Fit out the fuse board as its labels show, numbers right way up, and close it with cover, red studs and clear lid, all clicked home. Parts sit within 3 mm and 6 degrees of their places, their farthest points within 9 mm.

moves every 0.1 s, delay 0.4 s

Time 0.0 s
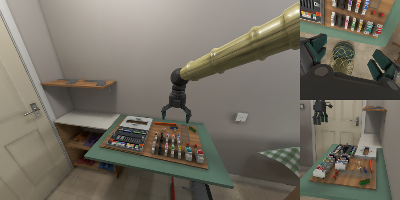C523 R540581373500600500596500472112e599477279 E517523

hold
B502500505
B506500517
B510500533
R498501503 B515501547
B519501559
R498500501 B522501566
B523501570
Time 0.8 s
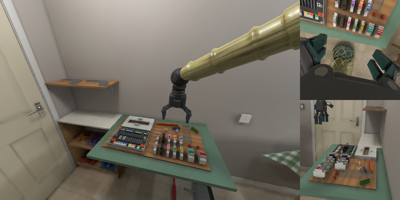C523 R540580373499600500596501472112e599477277 E517523

R498500500 B523502570
B521501564
R499500500 B518501553
B514501540
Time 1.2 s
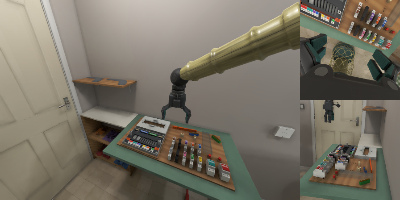C523 R540581373500600500596500472112e600477275 E517523

R502499498 B509500525
hold
R501499498
hold
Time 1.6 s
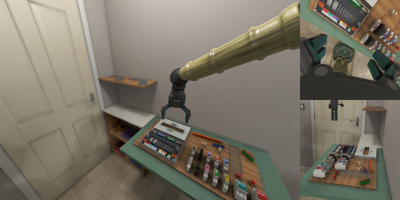C523 R540581373500600500596500472112e599477276 E517523

hold
hold
E496503
E476519
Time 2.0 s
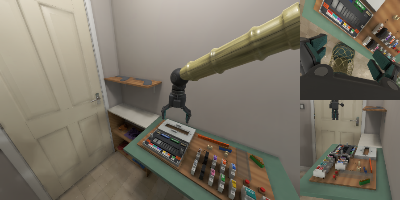C523 R540581373500600500596500472112e598477279 E517523

E446544
E417567
E404578
E411572
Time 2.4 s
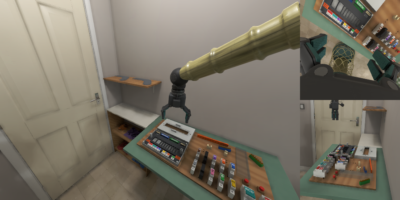C523 R539581374500600500596500473112e598477280 E516523

E438550
hold
hold
hold
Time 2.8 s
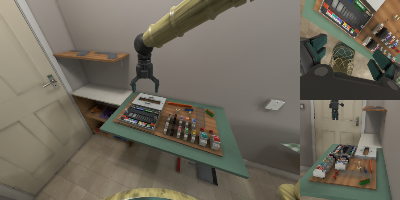C539 R491575377500600500600500506112e577472307 E497538

hold
hold
hold
R503503503500498500460
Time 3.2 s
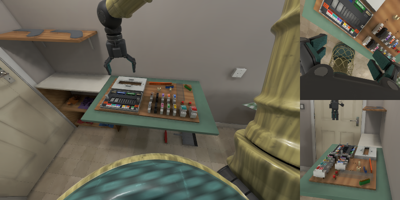C546 R468573373500600500598500522112e564469318 E488546

R507506508500496500460
R514512516500493500460
R519518522500490500460
R524523528500487500460
R528526532500485500465e523523527
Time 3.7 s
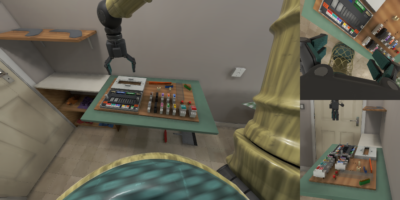C546 R468574374500600500597500524104e565469319 E488546

R529526533500484500500e525525527
R530527534500484500500e523525525
R529527533501485500500e521524523
R529527533501485500500e521525522
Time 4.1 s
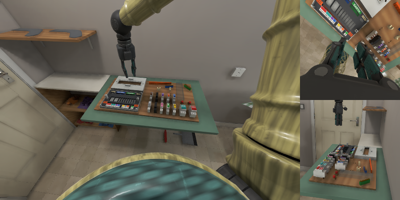C546 R477582385500600500592500540022e570475326 E488546

R529526533500484500500e519526521
R530527534500484500500e519527520
R529527533501484500500e518527518
R528526533501484500500e517528517
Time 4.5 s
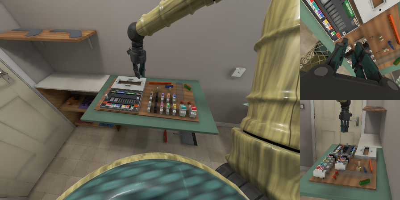C546 R489594399499600500580501560022e580486338 E488546

R528526533501485499500e516528517
R528527533501485499500
R529527533500484500500
R529527533500484500500
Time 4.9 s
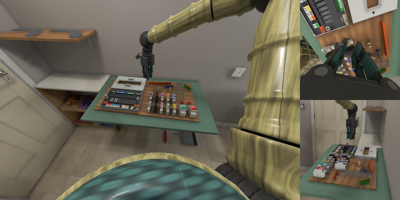C546 R502606414499600499563501577022e589498346 E488546

R529526533501484500500
R528527534501484500500e511530513
R528526533501485500500e511531513
R528526533501485500500e508530512
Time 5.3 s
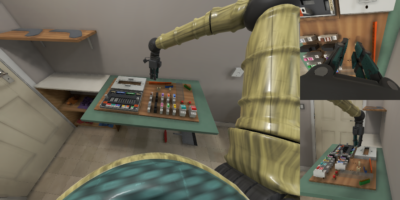C546 R515617429500600499543501590022e595510354 E488546

R527524531501486500500e505527511
R524522528501487500500e503525510
R517516521501490500500e502518507
R511511513501493500500e501513505
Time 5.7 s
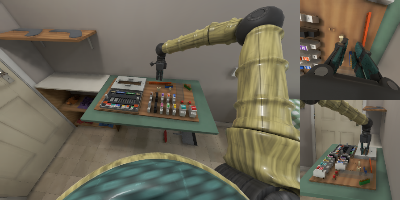C546 R527629443500600499521501598022e600524360 E488546

R505505506
R501502501
hold
hold
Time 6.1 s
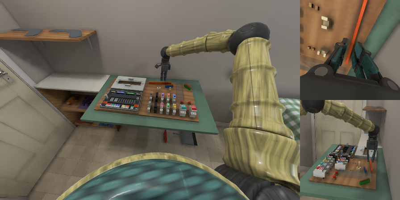C546 R536638454500600499504501600022e601534364 E488546

hold
hold
hold
R498499500
